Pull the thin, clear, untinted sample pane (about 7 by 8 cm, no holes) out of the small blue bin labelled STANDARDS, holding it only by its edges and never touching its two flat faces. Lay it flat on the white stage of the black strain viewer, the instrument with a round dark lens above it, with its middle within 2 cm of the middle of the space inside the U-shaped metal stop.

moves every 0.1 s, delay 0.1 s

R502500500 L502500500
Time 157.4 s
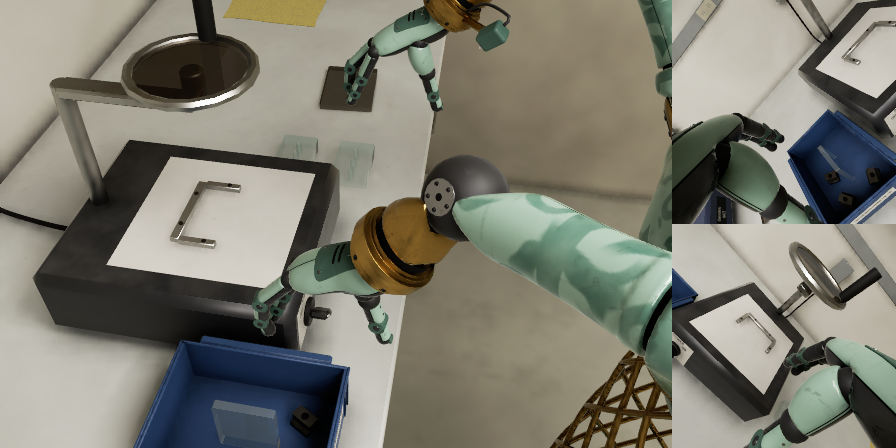C544 R517610414500600500402500519081t513490603i518589604m503590605e587571441 L498617337500600500598500481081t513510603i518411604m503411605e558568290

Rm500499500
Ri498500500m500484499
Ri496500500m500463488 L501500499
Ri496500500m501453468
R501500499i497500500m502465463
hold
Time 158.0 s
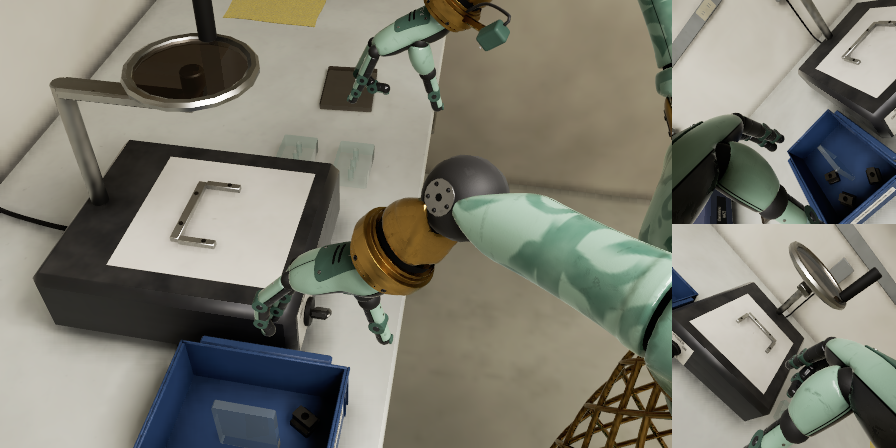C544 R517610414500600500402500519065t513490603i514589604m504545584e587571441 L498617337500600500598500481081t513510603i518411604m503411605e558568290

hold
Rm500499494
Rm500500496
R505500499498500501500m500500497
R510500497496500501500
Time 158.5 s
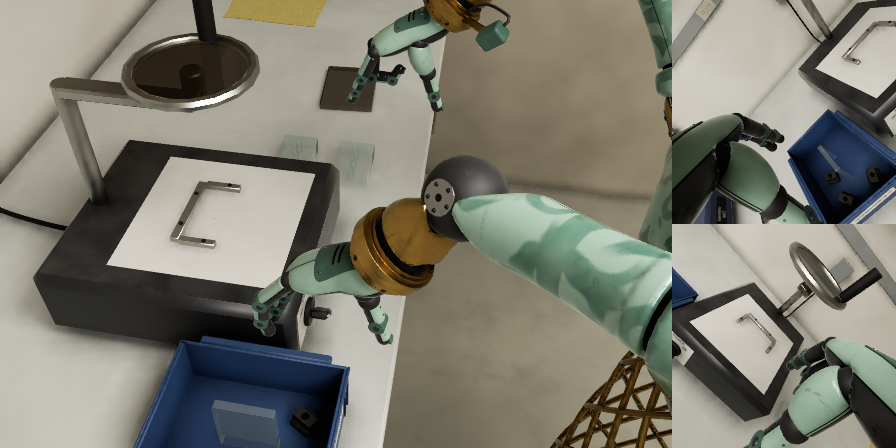C544 R517610414500600500402500519061t513489603i513589604m505537563e587571441 L498617337500600500598500481081t513510603i518411604m503411605e558568290

R514502487492500501500
R516505474488500502500
R511508463486500503500
R502511455486500503500
R493513451487500502500e478497485
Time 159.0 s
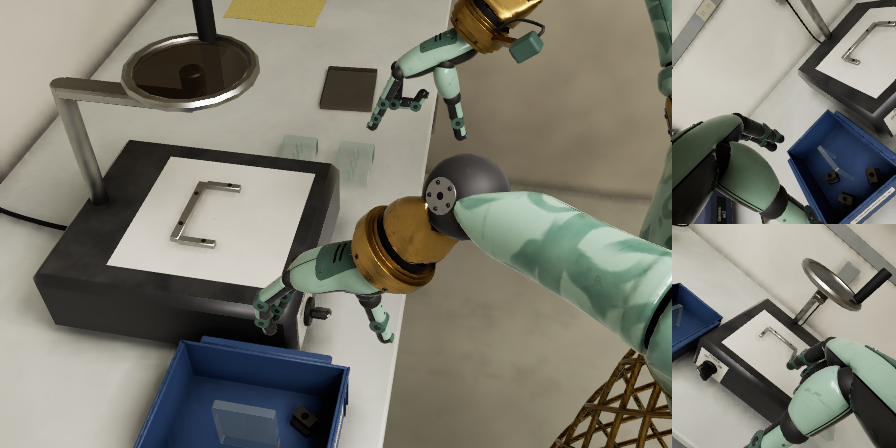C544 R522612400495598480402499519061t513489603i513589604m505536563e590571443 L498616338500600500598500481081t513510603i518411604m503411605e558568290

R487515451487500502500
R483516452488500502500
R481517454489499502500
R479518456489499502500
R476520458489500502500e467512471
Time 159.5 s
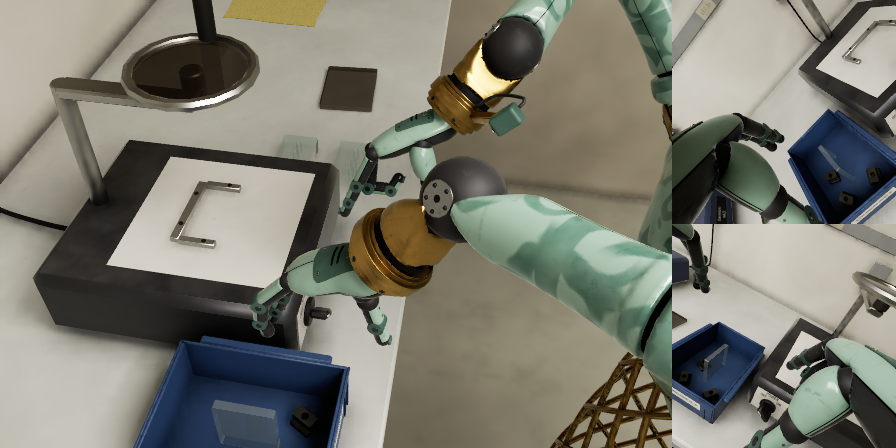C544 R513621374493591460402500518061t513489603i513589604m505536563e577569431 L498617337500600500598500481081t513510603i518411604m503411605e558568290

R473522461490500503500e466518471
R471523463490500503500e468523471
R469525466490500502500e469529472
R467528470490500503500
R465530475489501503500
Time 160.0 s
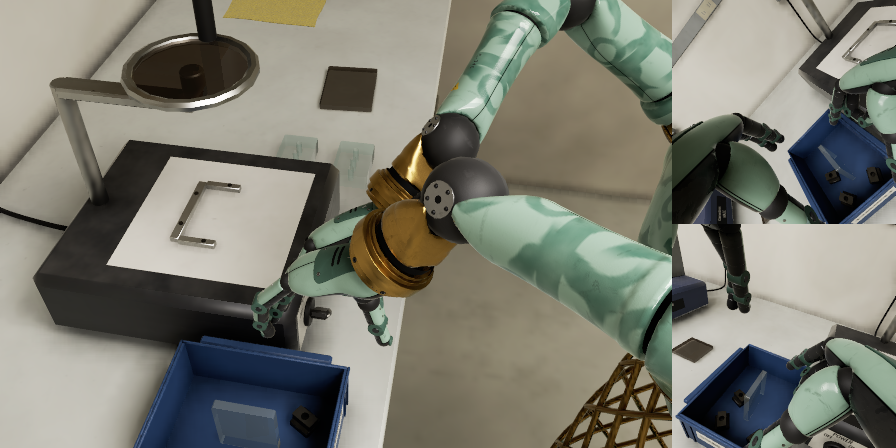C544 R497633352490582444402501518061t513489603i513589604m505536563e560578415 L498617337500600500598500481081t513510603i518411604m503411605e558568290

R464532480489501503500
R466532488491500503500
R469530494493500503500
R477523499
R486516502
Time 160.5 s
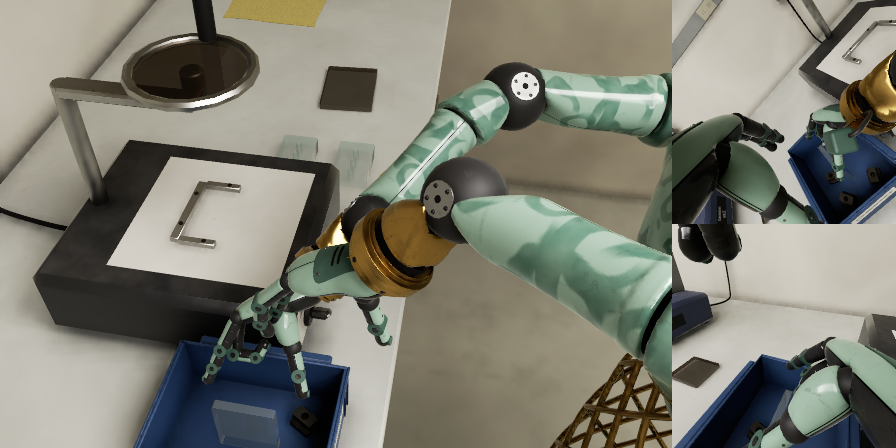C544 R478650343488571431402501518061t513489603i513589604m505536563e549602403 L498617337500600500598500481081t513510603i518411604m503411605e559568290

R495510503
hold
R504500502499500500500
hold
hold
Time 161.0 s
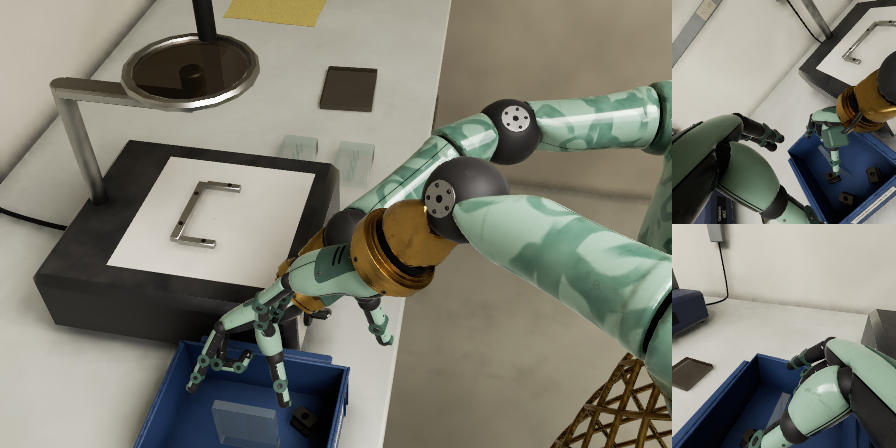C544 R474653344488571430402500518061t513489603i513589604m505536563e549611400 L498617337500600500598500481081t513510603i518411604m503411605e559568290

hold
hold
R506506502500501501500
R507513503
R507518502
R506520502
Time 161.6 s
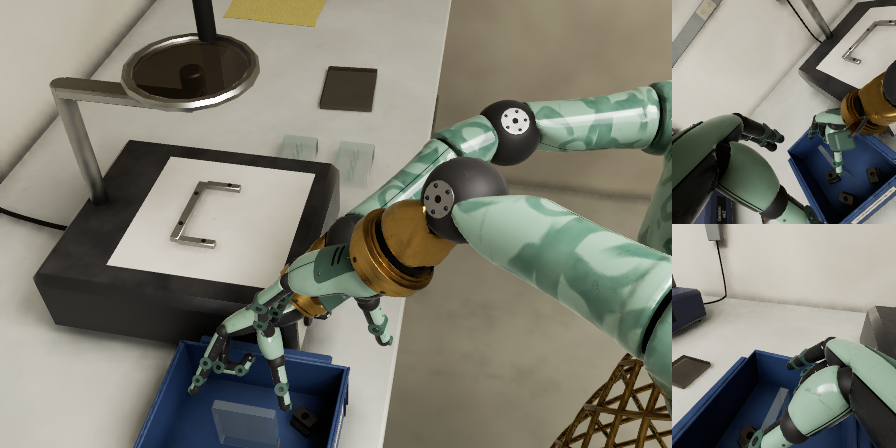C544 R474656344486570430402500519061t513489603i513589604m505536563e549612400 L498617337500600500598500481081t513510603i518411604m503411605e559568290

R505516502
R505510502
hold
hold
hold
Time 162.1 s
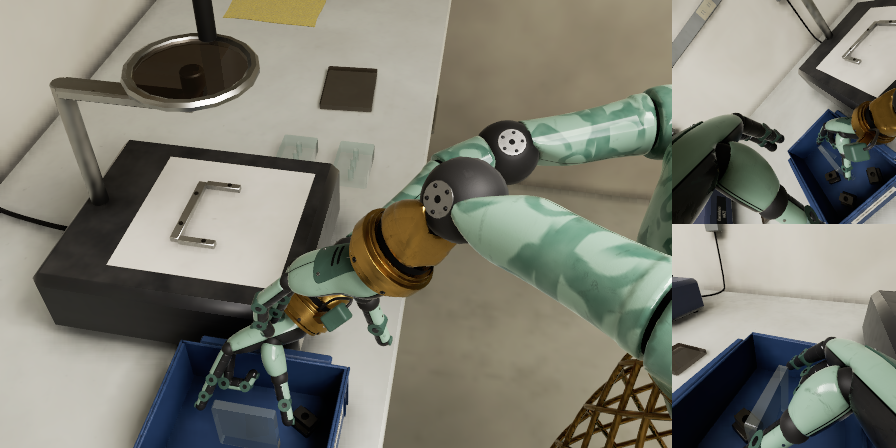C544 R474663344486571430402500519061t513489603i513589604m505536563e549617398 L498617337500600500598500481081t513510603i518411604m503411605e559568290

hold
Rt500504501i500497501
Rt500512501i500489501
hold
Rt500511500i500489500
Rt500506501i500494501m500500499
Rt500513501i500487501m500500497
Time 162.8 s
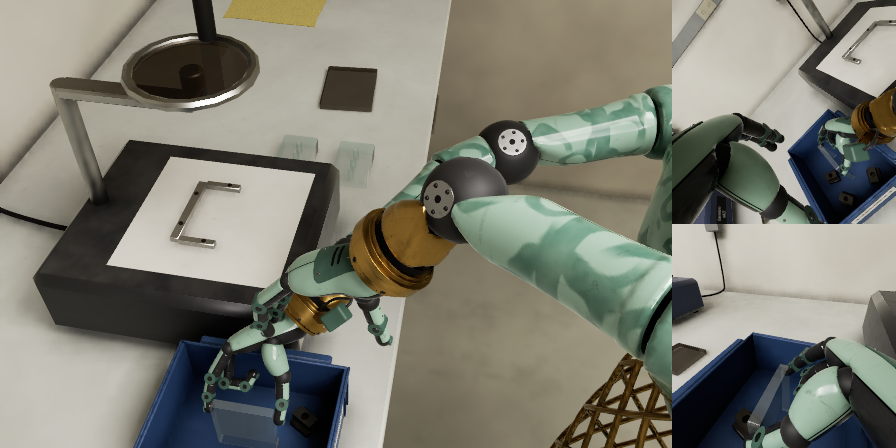C544 R474663344486571430402500519045t513500604i513579605m505536563e549617398 L498617337500600500598500481081t513510603i518411604m503411605e559568290

Rt501521501i501479501
Rt501521500m500500497
Rt501522499i501478499m500500497
hold
R505500501m500500497
hold
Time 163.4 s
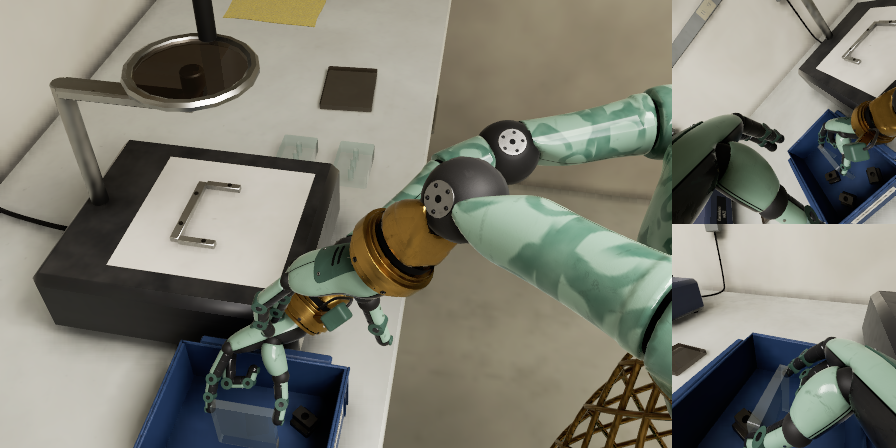C544 R474663344486571430402500519044t513501605i513577606m505537558e549617398 L498617337500600500598500481081t513510603i518411604m503411605e559568290

hold
Rm500500498
hold
R505495501
R505488501m500501498
R505477503502499502500
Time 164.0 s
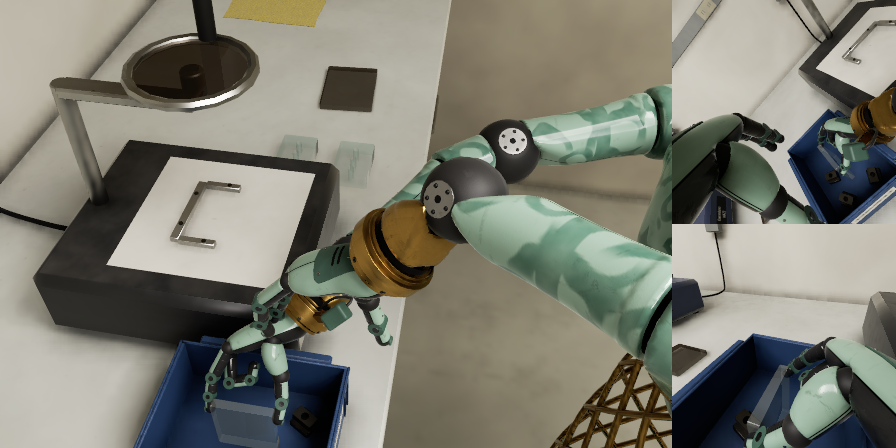C544 R474662344487571430402500519044t513501605i512577605m505537554e549617398 L498617337500600500598500481081t513510603i518411604m503411605e558568290

R506465505505496504500
R506459508508493506500
R506459510512489508500
R506464512515487510500
R505469515515487511500
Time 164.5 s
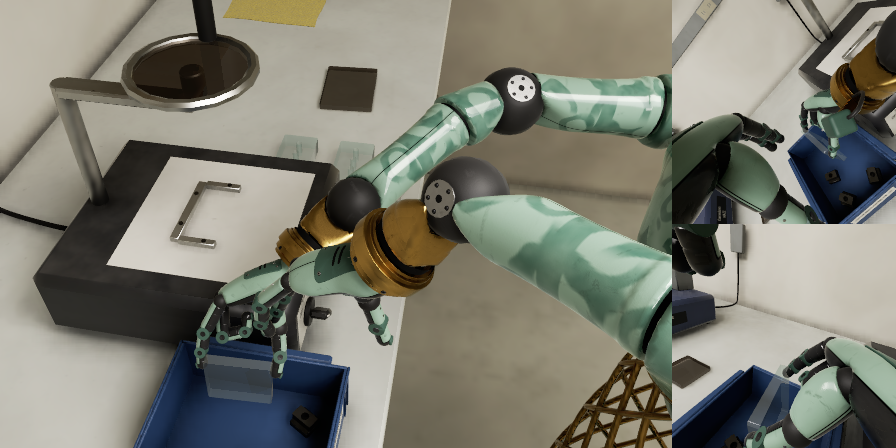C544 R475645347487578439401490508044t513501605i512577605m505538553e549604404 L498617337500600500598500481081t513510603i518411604m503411605e559568290

R504475518515487511500e501496514
R504480521516486511500
R504484524516486511500
R505488525515486511500
R505492526516486511500
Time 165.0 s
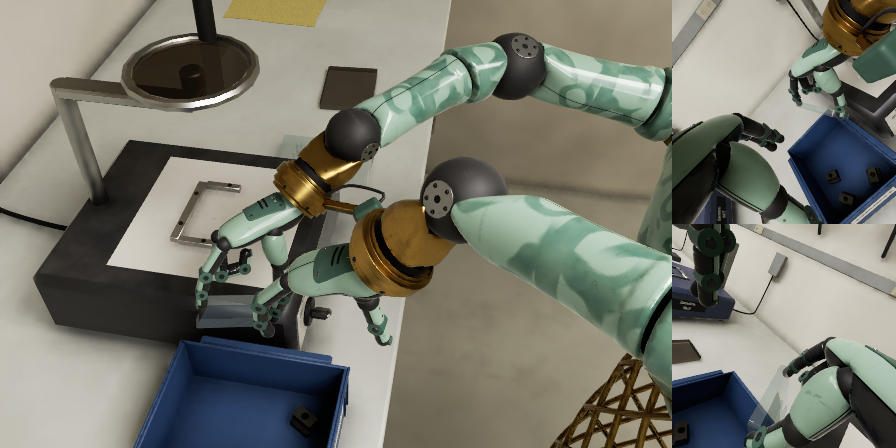C544 R475632359482591463408471474044t513501605i512577605m505538553e551598413 L498617337500600500598500481081t513510603i518411604m503411605e559568290

R504496528516487511500
R503499529516487511500
R503502529516486511500
R503505530516486511500
R503507531516487511500
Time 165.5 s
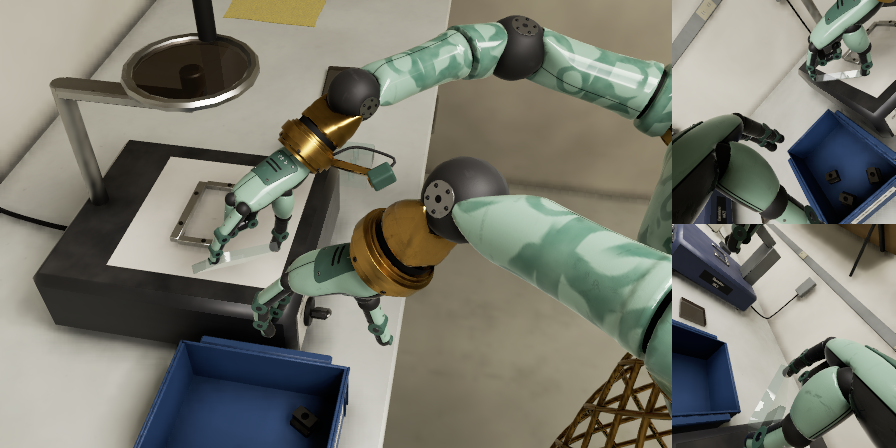C544 R475631375470594485426467442044t513501605i512577605m505538553e553598423 L498617337500600500598500481081t513510603i518411604m503411605e559568290

R503509531516487511500
R503511530516487510500
R502513530516487510500
R501513529516486511500
R500514527516486511500
